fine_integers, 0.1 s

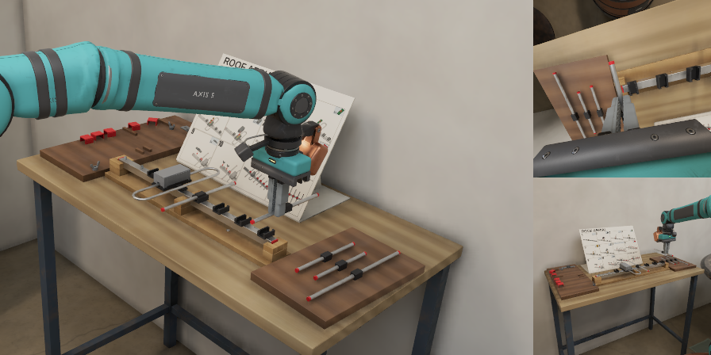R 611 246 121, 1 0 -100, -58 82 -1, 6. Camera 337 -895 731, 19 89 -42, 98 -18 8
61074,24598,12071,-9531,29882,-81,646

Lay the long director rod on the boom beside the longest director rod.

55476,30089,11843,-9674,29875,40,46
